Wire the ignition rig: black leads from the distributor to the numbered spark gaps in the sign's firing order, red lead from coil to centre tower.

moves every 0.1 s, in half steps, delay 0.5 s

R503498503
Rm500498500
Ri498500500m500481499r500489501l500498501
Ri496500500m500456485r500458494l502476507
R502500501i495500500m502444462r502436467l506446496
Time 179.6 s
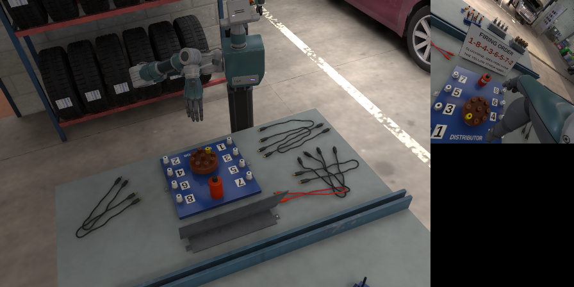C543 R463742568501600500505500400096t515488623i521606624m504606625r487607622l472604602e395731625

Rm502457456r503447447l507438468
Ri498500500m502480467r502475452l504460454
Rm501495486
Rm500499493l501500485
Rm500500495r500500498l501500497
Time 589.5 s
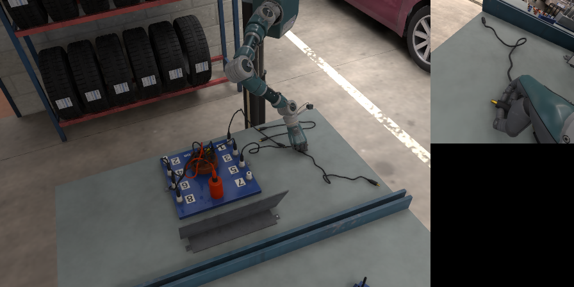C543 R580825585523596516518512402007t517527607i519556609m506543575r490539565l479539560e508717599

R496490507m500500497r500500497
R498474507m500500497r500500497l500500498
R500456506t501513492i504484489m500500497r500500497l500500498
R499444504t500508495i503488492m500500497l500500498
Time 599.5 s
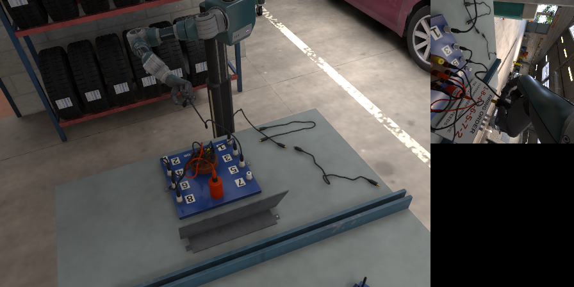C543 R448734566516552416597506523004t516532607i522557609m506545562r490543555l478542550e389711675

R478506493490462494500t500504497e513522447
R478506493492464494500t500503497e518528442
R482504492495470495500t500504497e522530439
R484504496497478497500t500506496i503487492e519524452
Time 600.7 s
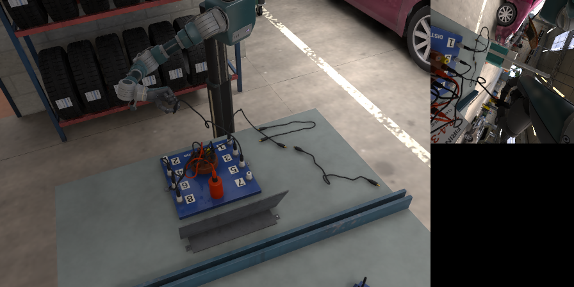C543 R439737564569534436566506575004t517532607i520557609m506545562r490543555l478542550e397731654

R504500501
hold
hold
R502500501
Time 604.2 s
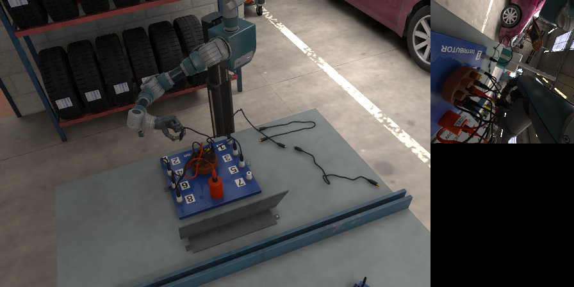C543 R439775563569534436566506575004t518532607i521557609m506545562r490543555l478542550e397769653

R522540480495512497500e520546499
R531548478495516495500
R538546472
R539538467t502505496i500489493
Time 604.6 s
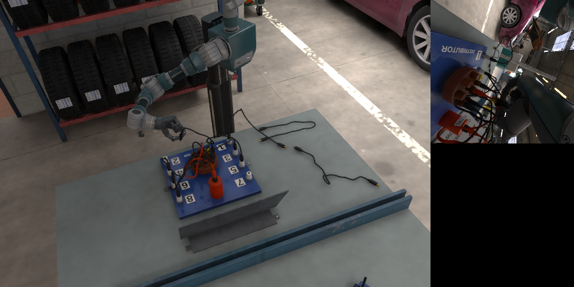C543 R439776563569534436566506575004t519532607i521557609m506545562r490543555l478542550e397770653

R533526469t502507495i500487492
R525518477t502504496i499490493
R514508488
Ri501490494
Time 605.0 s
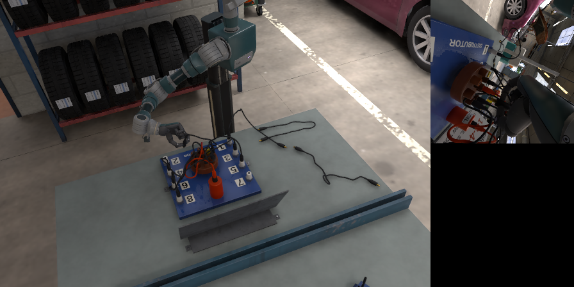C543 R443784559564530429573506568004t519532607i521557609m506545562r490543555l478542550e399776654

Rt500504497
hold
hold
hold
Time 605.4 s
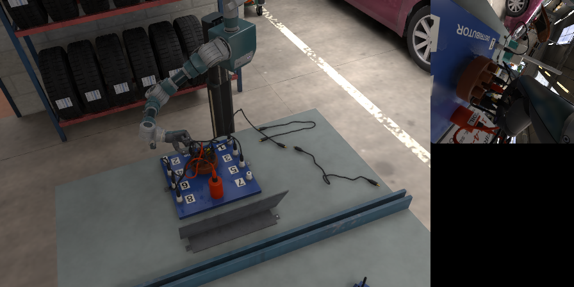C543 R449789553564530429573506568004t520532607i518557609m506545562r490543555l478542550e401778649

hold
hold
hold
R502504501498504500500
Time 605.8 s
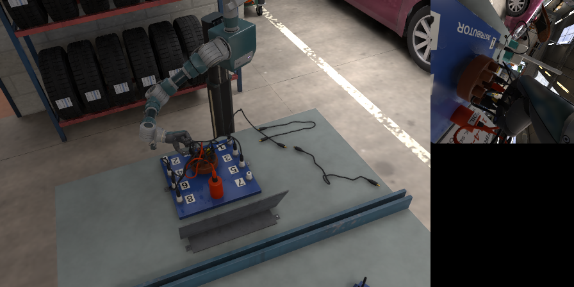C543 R449789552563530429573506568004t520532607i518557608m506545562r490543555l478542550e402778649

R502508501496506501500
R505514503492508502500
R505516503493510504500
R503514503493510504500
R502510501
R502510501t499504497
R502510500
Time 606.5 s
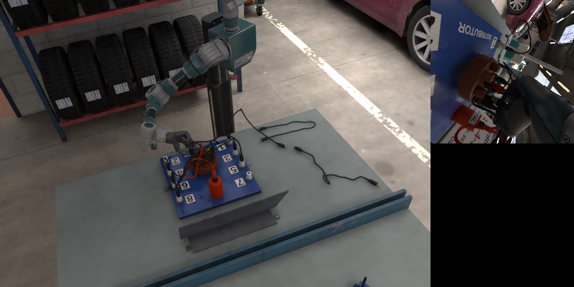C543 R449790552562529427575507566004t520532607i518557608m506545562r490543555l478542550e402779650

R500512502
R500510502
R502506501
R502502501
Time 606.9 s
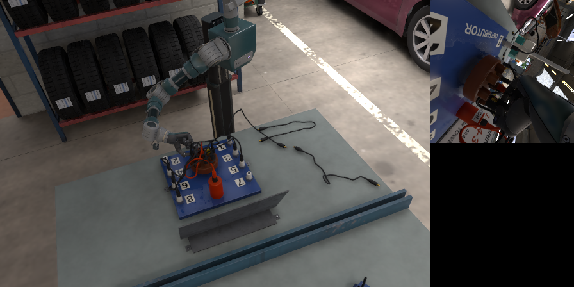C543 R449793552557527422578512561004t520532607i518557608m506545562r490543555l478542550e402781654

Rt499506495i502489493
Rt499508494i503487492
Rt499510493i503485491
R500502502t499509494i503486492
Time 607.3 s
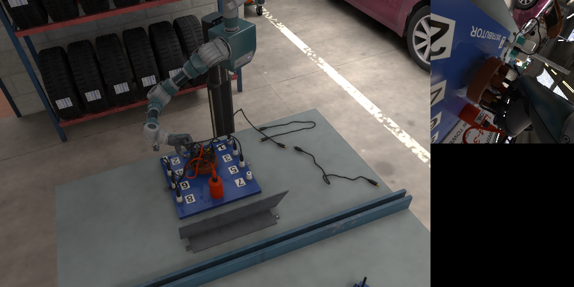C543 R449795552557527422578512561004t519532607i518557608m506545562r490543555l478542550e402782654

Ri503487492
R499502502t499507495i502488493
R497504505t499505496i502489494
Rt499504496i502490494
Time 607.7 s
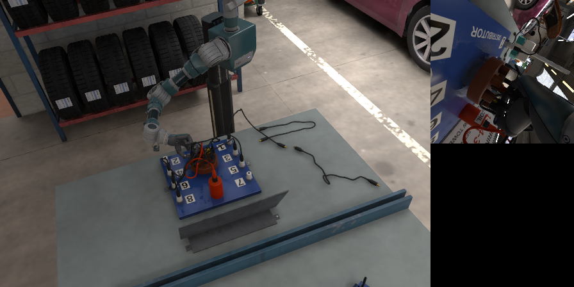C543 R449795552557527422578512561004t519532607i518557608m506545562r490543555l478542550e403782654

Ri502491495
Rt500503497
hold
Rt500502497
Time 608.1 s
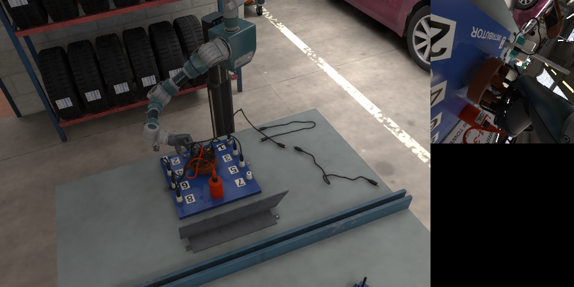C543 R449795552557527423578512562004t519532607i518558609m506545562r490543555l478542550e403782654

Ri501491495
Rt500504497i502489494m500500501r500500501l500500501
R498504499t500510494i503485490
R495508497t501514492i504482488
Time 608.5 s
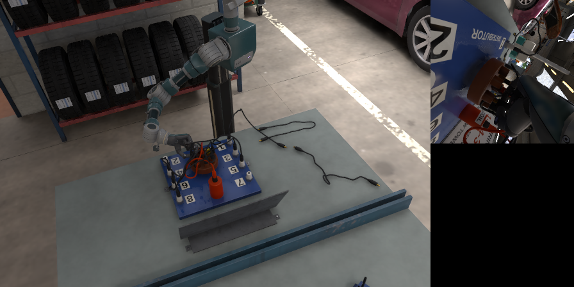C543 R449795553557527423578512562004t518532607i518558609m506545562r490543555l478542550e403782654

R493514496i504481487
R488520493
R488526493500502502500i504481488
R488530495m500500499
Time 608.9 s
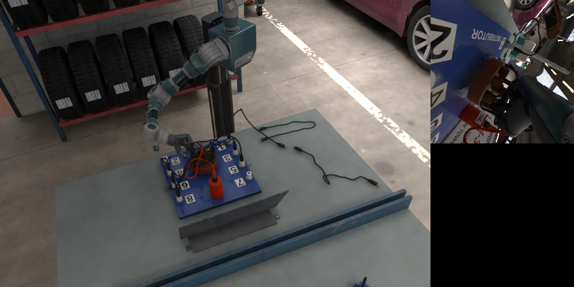C543 R449795553557527423578511562004t518532606i518558609m506545562r490543555l478542550e403782654

R491530496
R495524495
R494524493
R491522490
